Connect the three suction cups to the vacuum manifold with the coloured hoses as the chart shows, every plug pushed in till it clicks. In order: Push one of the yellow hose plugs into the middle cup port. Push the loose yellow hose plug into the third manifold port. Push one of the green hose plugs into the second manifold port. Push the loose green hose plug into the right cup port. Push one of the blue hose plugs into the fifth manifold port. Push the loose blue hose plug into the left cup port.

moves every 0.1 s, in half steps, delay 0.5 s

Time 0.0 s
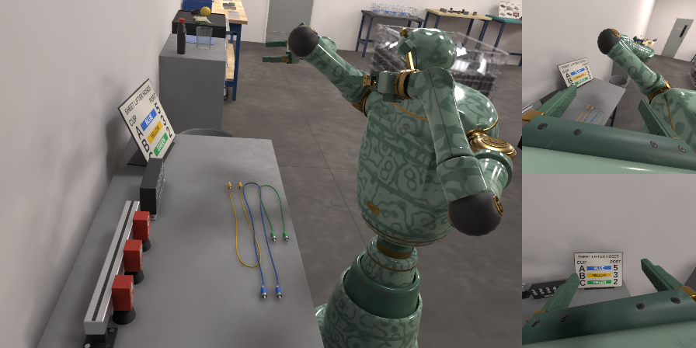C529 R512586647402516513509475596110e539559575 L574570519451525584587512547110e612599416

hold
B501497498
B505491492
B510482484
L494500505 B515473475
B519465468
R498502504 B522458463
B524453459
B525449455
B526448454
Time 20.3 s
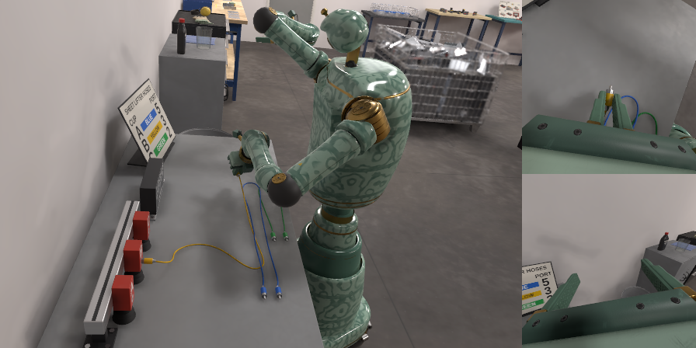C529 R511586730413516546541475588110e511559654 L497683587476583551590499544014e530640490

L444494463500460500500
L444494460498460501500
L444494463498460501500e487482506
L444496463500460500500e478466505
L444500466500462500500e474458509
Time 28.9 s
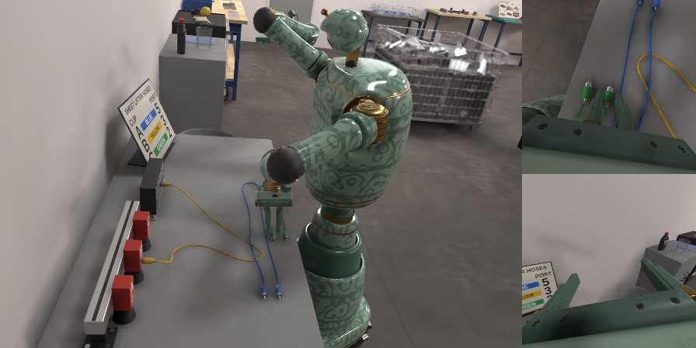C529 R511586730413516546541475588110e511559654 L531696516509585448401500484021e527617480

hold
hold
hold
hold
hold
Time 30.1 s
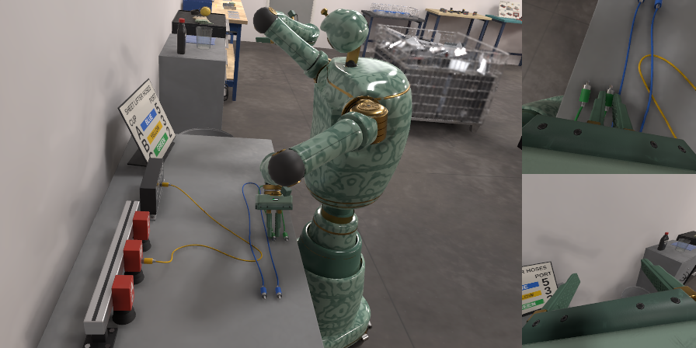C529 R511586730413517546541475588110e511559654 L531697515508585448401500485014e528617479

L428476535500540500500
L425488538501540502500
L425492538501540502500
L427494537498540501500
L425494538500540500500
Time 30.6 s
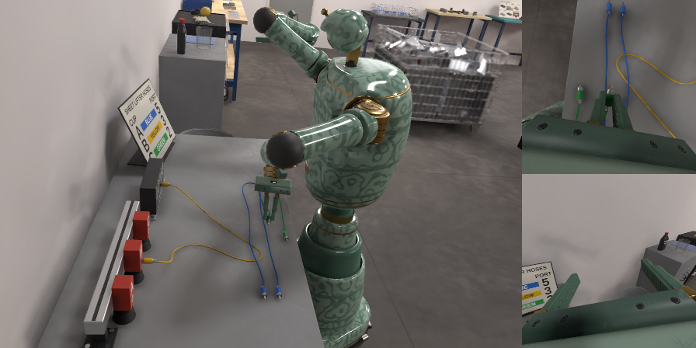C529 R511586730413516546541475588110e511559654 L524683518495585448400500509014e525605481

L426496539501538502500
L426496539501538502500e489486522
L426494539501540502500
L426494539501540502500
L428494541501540502500
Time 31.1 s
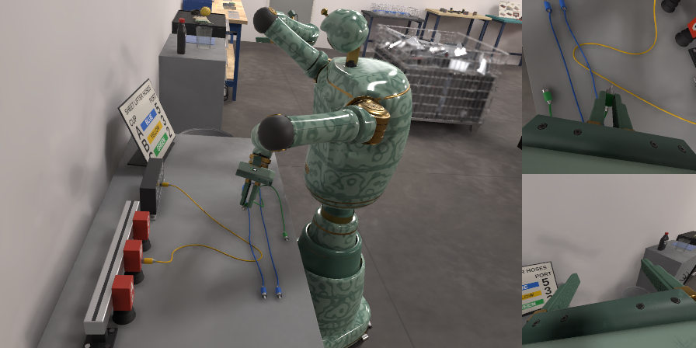C529 R511586730413516546541475588110e511559654 L505680527478585453410501544014e519598490

L429496540501540502500
L428498538501540502500
L427500537500540500500
L424506531500540500500
L425512525501540502500
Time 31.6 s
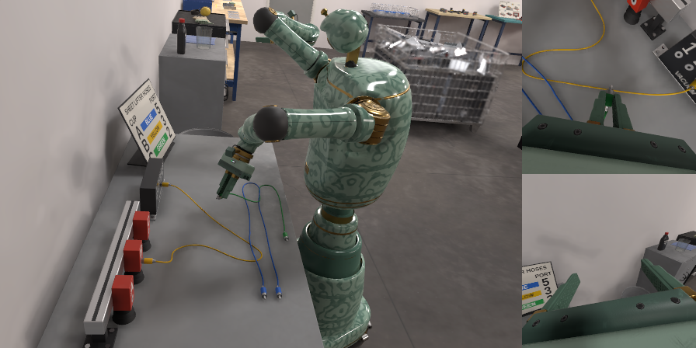C529 R511586730413517546541475588110e511559654 L485679537463585464431500572014e516596495

L426520519501540502500
L428526512501538502500
L437530505501530502500
L449528500501522502500e499524506
L472516497
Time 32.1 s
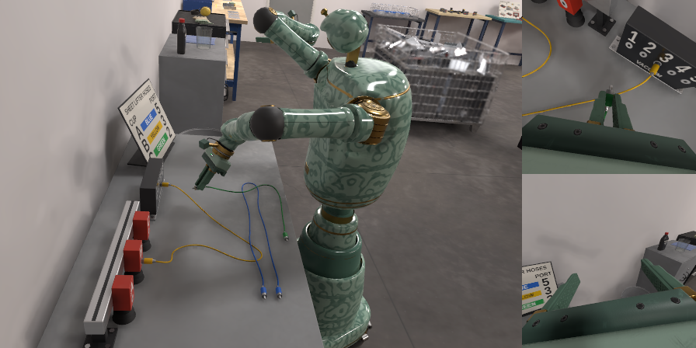C529 R511586730413516546541475588110e511559654 L466679547453586479461501592014e515598499

L492506499
hold
L502500499
hold
hold
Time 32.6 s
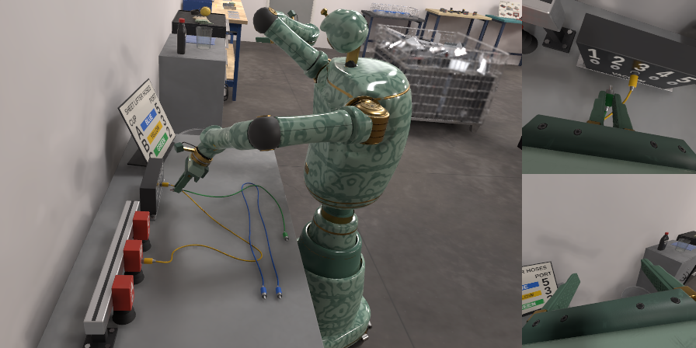C529 R511586730413517546541475588110e511559654 L448685550448585494489500599014e514605501

L487500497502502499500
L473498496
L471498496502502499500
L479498496
L485498497
L486498499
